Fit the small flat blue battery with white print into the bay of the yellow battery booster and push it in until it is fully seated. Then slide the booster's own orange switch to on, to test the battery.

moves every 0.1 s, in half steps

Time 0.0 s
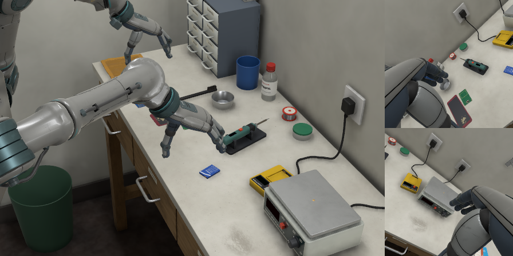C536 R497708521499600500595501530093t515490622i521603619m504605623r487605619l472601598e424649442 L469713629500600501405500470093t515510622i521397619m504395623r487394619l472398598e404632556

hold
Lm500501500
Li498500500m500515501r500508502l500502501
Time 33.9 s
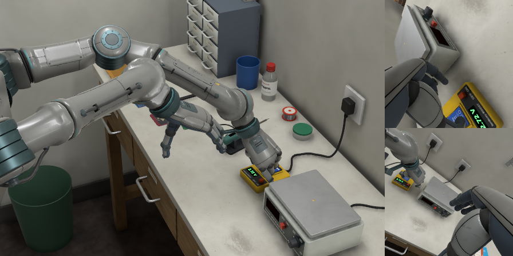C536 R497708521499600500595501530093t515490622i521603619m504605623r487605619l472601598e424649442 L544771578521590539449476582040t516493620i515410621m507466583r492470573l482469565e447691604

L454440494t499502501m500498504r499499503
L455454493r500499503l500499502
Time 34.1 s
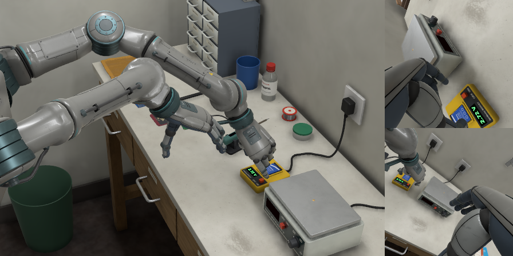C536 R497708521499600500595501530093t515490622i521603619m504605623r487605619l472601598e424649442 L539764578521590539449476582042t516495621i515410621m507464586r491469575l482468567e443683608

L464468494l500499502e477470527
L473480497
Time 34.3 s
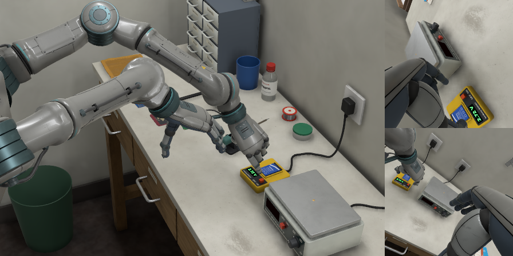C536 R497708521499600500595501530093t515490622i521603619m504605623r487605619l472601598e424649442 L534760577521590539448476582043t515495621i515410621m507464586r491469577l482467568e441679611

L483488497r500500501l500500503
L492494499
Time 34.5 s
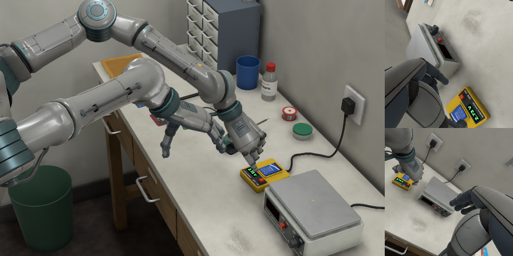C536 R497708521499600500595501530093t515490622i521603619m504605623r487605619l472601598e424649442 L532759577521590539448476582043t515495621i515410621m507464586r491469578l482467569e439677612

Ll500500501
Ll500500501
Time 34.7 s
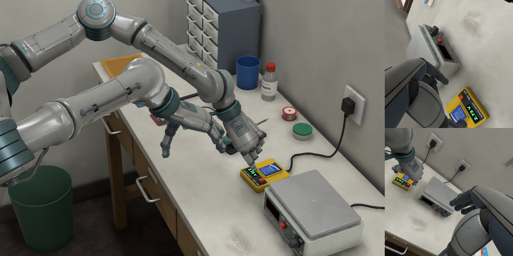C536 R497708521499600500595501530093t515490622i521603619m504605623r487605619l472601598e424649442 L532758577520590539448476582043t515495621i515410621m507464586r491469578l482467570e439677613

hold
hold
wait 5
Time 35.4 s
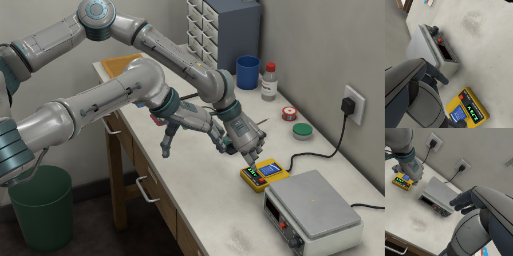C536 R497708521499600500595501530093t515490622i521603619m504605623r487605619l472601598e424649442 L532758577520590539449476582043t515495621i515410621m507464586r491469578l481467571e439677612

hold
hold
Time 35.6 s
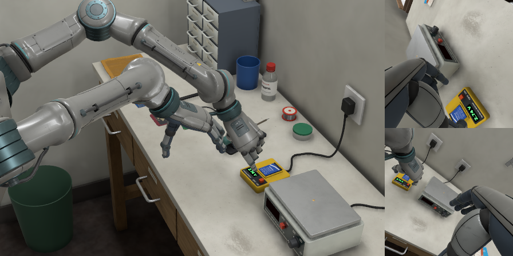C536 R497708521499600500595501530093t515490622i521603619m504605623r487605619l472601598e424649442 L532758577520590539449476582043t515495621i515410621m507464586r491469578l481467571e439677612

hold
hold
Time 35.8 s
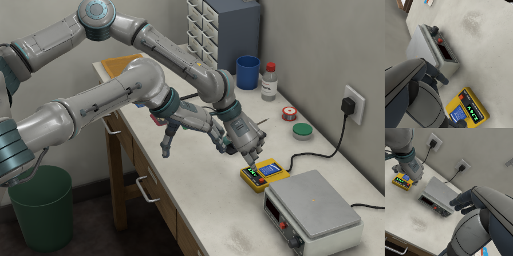C536 R497708521499600500595501530093t515490622i521603619m504605623r487605619l472601598e424649442 L532758577520590539449476582043t515495621i515410621m507464586r491469578l481467571e439677612

hold
hold
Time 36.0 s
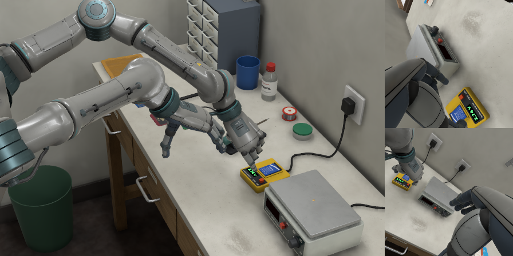C536 R497708521499600500595501530093t515490622i521603619m504605623r487605619l472601598e424649442 L532758577520590539449476582043t515495621i515410621m507464586r491469578l481467571e439677612

done
